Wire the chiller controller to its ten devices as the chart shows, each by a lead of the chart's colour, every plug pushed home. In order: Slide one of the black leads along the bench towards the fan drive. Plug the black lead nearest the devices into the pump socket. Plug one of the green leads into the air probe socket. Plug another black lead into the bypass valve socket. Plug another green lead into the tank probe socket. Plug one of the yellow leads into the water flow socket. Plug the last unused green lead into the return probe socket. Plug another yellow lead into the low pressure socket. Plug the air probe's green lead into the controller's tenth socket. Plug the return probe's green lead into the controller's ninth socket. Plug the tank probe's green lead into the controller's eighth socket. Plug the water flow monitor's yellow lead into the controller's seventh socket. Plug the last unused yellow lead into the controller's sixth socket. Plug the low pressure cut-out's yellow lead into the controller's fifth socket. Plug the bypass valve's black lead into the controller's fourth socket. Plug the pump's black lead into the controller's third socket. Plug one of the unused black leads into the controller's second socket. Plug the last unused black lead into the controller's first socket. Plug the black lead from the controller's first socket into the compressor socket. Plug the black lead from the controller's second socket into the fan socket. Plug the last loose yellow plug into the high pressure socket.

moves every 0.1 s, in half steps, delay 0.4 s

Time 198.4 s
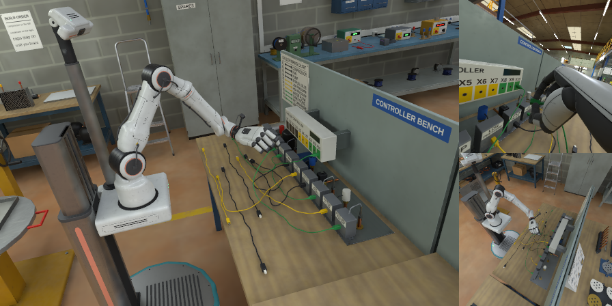C528 R542679570568572484542444429000t523553654i527582657m509564589r486561579l469560572e425577555

R554512482515532508500
R549512483515528508500
R542510484515522505500
R529506488513516502500
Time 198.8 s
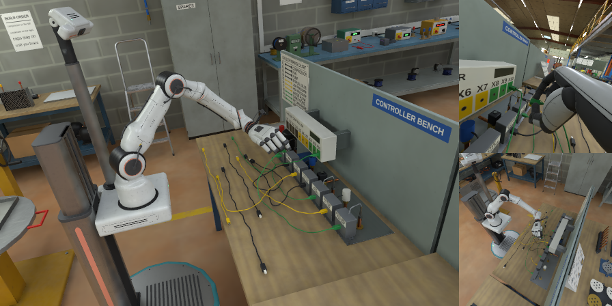C528 R554681565556577471521452415000t523553654i527582657m509564589r486561579l469560572e438589560

R519504491508510501500
R509500495
hold
R499498498500500500500t504518491i502481489
